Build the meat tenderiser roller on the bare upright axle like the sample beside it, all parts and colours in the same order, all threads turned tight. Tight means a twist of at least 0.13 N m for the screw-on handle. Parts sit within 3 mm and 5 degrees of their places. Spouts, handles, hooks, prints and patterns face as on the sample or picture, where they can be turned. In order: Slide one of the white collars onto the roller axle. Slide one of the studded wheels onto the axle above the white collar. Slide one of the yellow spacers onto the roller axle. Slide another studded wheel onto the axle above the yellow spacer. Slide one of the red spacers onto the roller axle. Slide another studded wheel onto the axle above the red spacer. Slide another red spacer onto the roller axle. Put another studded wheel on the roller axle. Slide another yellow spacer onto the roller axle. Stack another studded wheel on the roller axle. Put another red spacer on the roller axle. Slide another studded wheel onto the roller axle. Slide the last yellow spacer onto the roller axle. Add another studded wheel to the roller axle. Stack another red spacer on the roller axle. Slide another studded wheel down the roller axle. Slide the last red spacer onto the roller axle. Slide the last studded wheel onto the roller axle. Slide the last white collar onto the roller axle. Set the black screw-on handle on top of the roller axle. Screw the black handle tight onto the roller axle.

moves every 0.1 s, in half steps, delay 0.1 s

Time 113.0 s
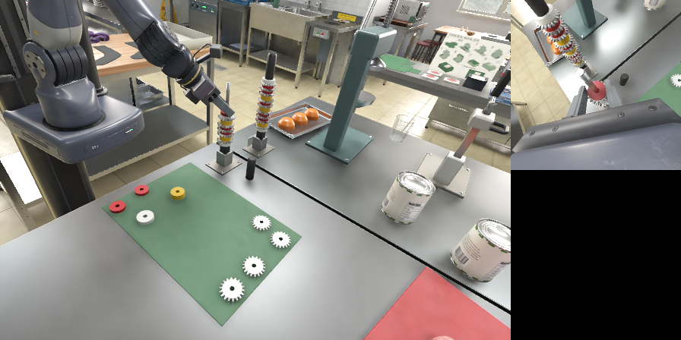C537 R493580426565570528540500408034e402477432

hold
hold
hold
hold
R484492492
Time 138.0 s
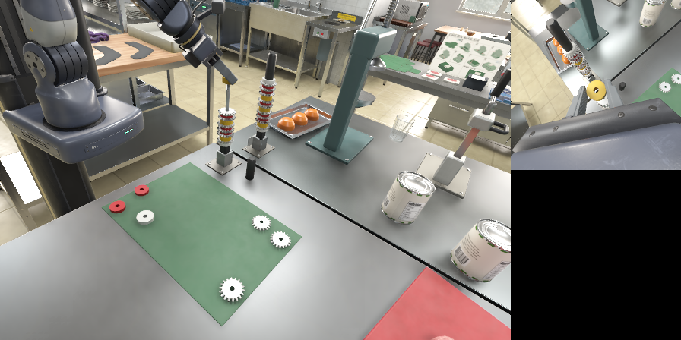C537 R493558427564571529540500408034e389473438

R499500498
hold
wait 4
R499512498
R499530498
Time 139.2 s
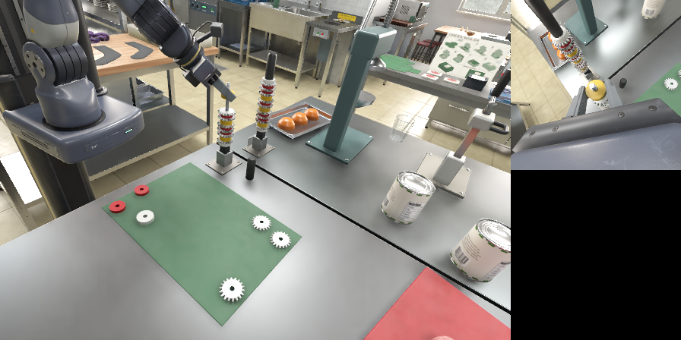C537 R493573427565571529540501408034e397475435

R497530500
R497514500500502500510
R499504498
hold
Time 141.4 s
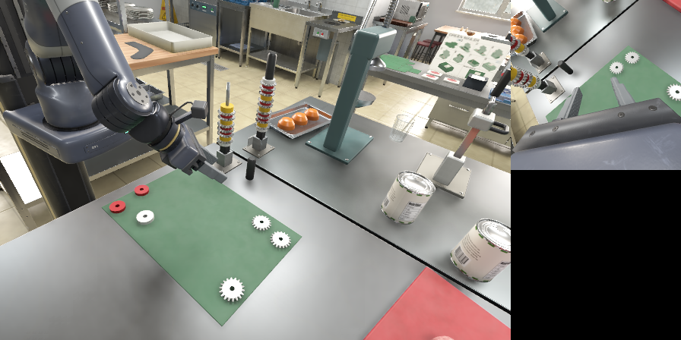C537 R493593369565571529540501409057e415493399

R525550406
R525550403
R526548405
R526546405
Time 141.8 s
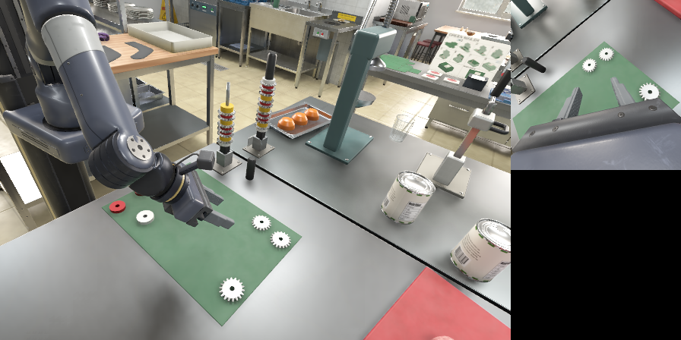C537 R499604348565571529540501409057e421510384

R528542406
R524538412
R521532424
R514524448
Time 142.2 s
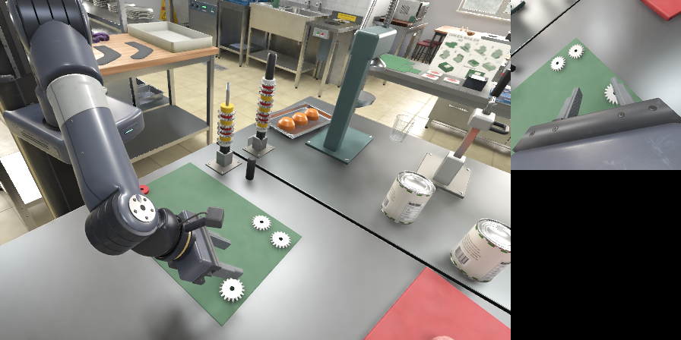C537 R505613329565571529541501409057e425530373

R509516470
R504506489
hold
hold
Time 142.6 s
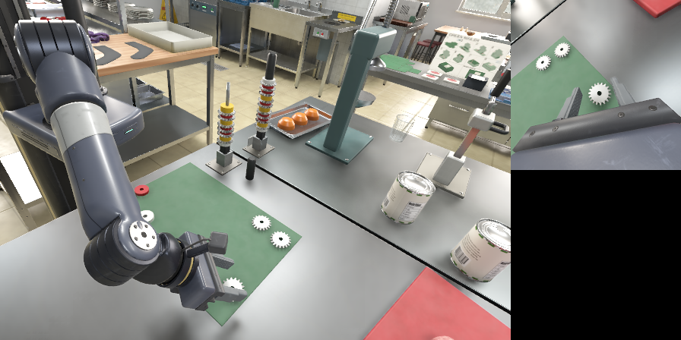C537 R506616325565571529540500408057e425535371

hold
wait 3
R501498502
hold
hold
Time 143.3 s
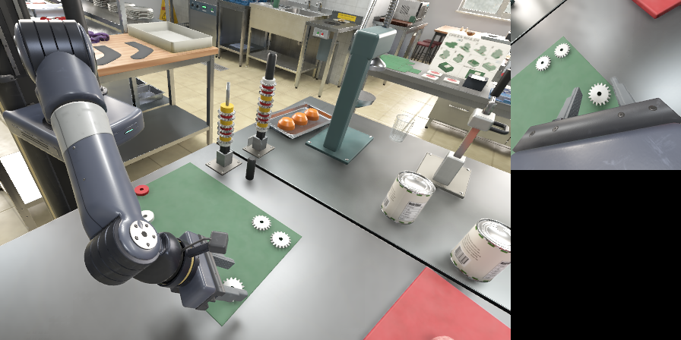C537 R506616325565571529540500408057e426535371

hold
R498512501
R498526501
R500530500500502500500
R500522500
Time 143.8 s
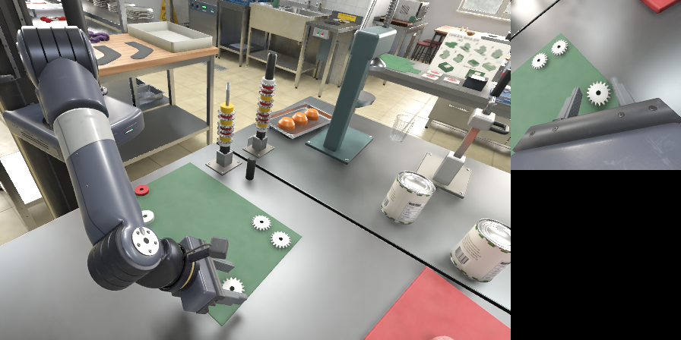C537 R506621325565571528539500408057e426538370

R498512501
R498502501
hold
R498498501500500500487
hold
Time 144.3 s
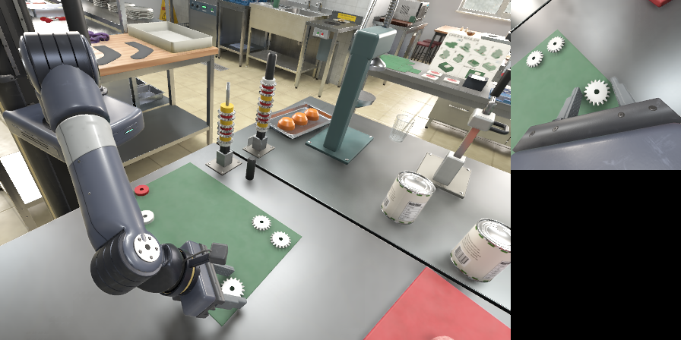C537 R506622325565571528539500408057e426539370

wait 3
R498498501500500500496
hold
hold
R500484503
R499468506
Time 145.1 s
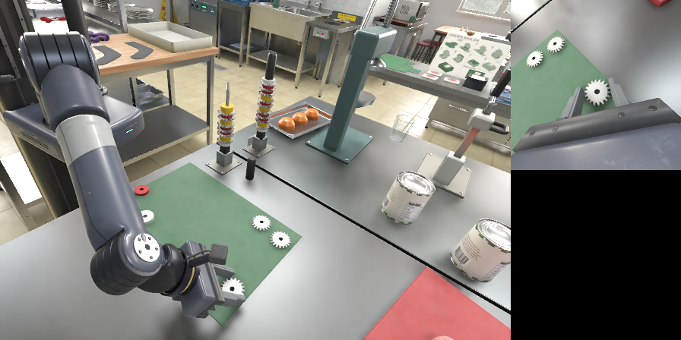C537 R506622325565571528539501408047e426539370

R499448521
R500438541
R499426562
R497422577
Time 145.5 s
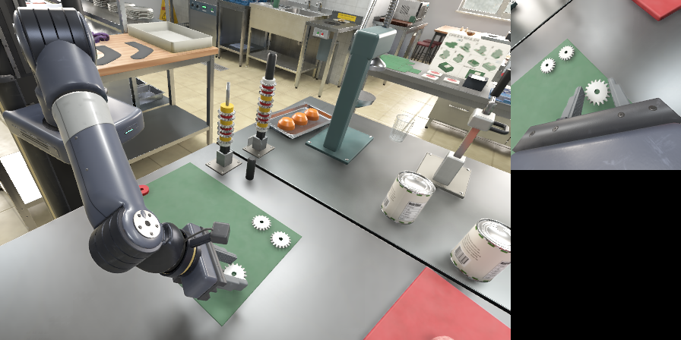C537 R506610331565571528539500408047e425524376

R496418585
R492422586500498500500
R489426588
R486428588
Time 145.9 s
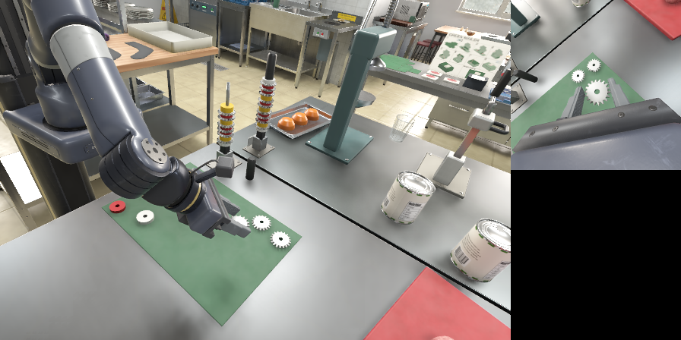C537 R505593349565571528539500408047e421504390

R485430591
R485430591
R482432593
R481434595
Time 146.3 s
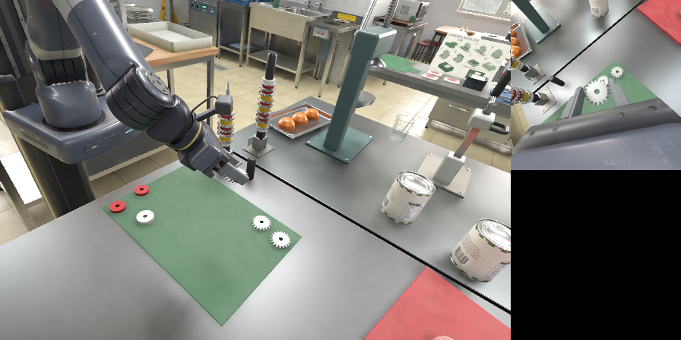C537 R502577372565571528539500408047e414489406

R481438595
R481440595
R480444597
R482448599
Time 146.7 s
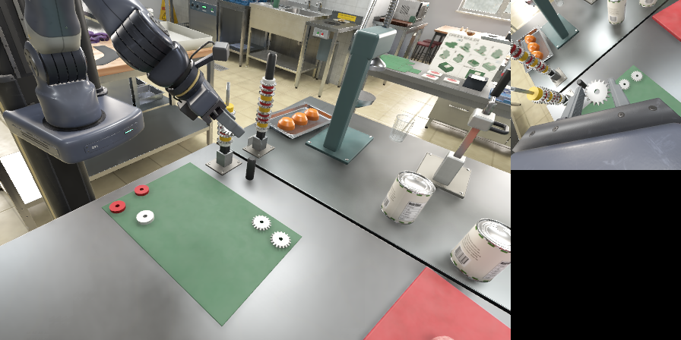C537 R498565390565571528539500408047e403479422

R481450602
R483456603
R484466602
R488478597
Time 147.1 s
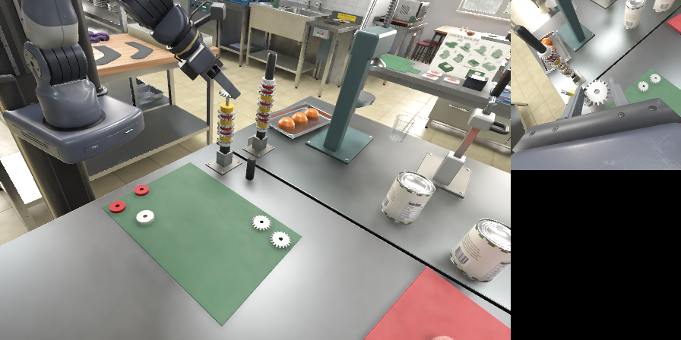C537 R495555412565571528539500408047e391474435

R493494575
R497510548
R500516523
R501516507
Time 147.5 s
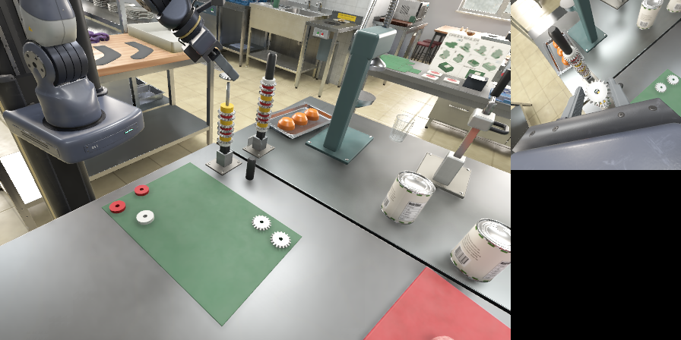C537 R494556427565571528540500408047e387473439

R499514498
R499512498
R499506498
hold
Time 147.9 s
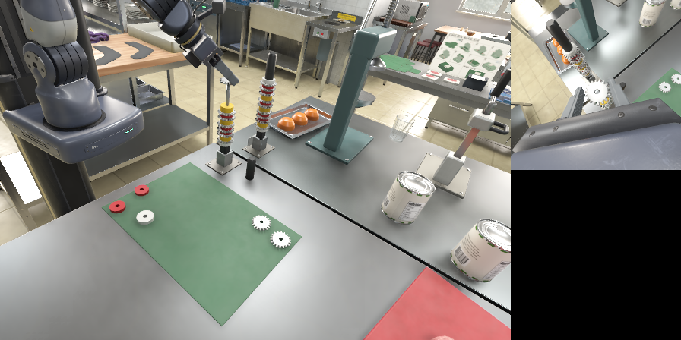C537 R494558427565571528540500408047e389473438

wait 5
R499500498
hold
hold
R499500498
hold
R499502498
R499518498500504500500
R499538498500508500500
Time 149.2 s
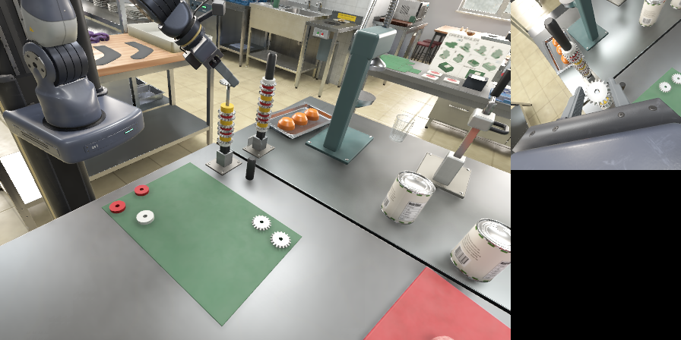C537 R494559427565571528539500408047e389473438

R499556498499512498500
R499564498500514500500
R497550500500510500500
R497528500500504500510
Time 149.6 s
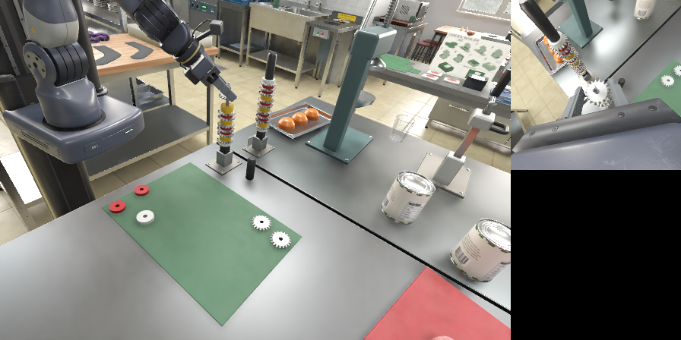C537 R494571427567571522531500405047e395474436

R497510500
hold
hold
R499498498
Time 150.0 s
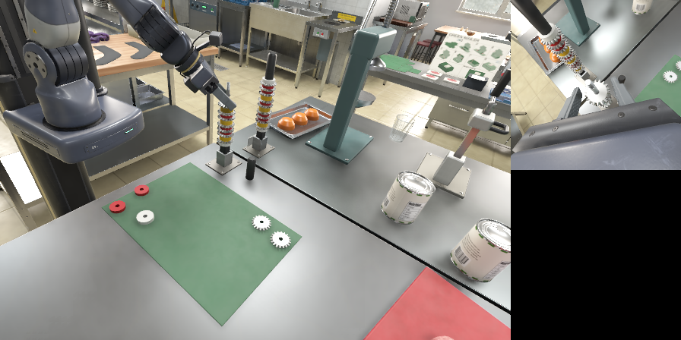C537 R493573426567571522530500405057e396475436

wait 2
R485492494
R470488491
R462488487
R458496482500500500497
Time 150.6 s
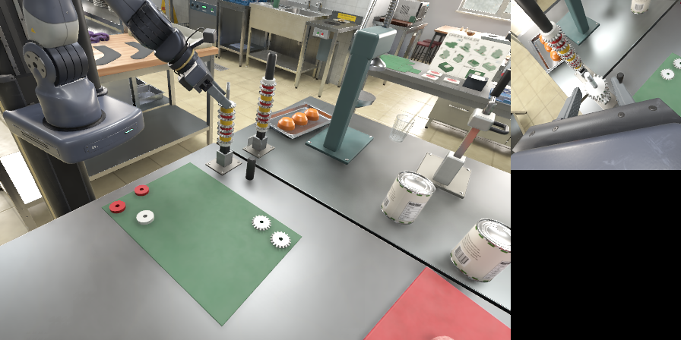C537 R487572424567571522530500405057e391474437

R448518467
R441542455500498500500
R439560449500496500493
R435570447500496500491
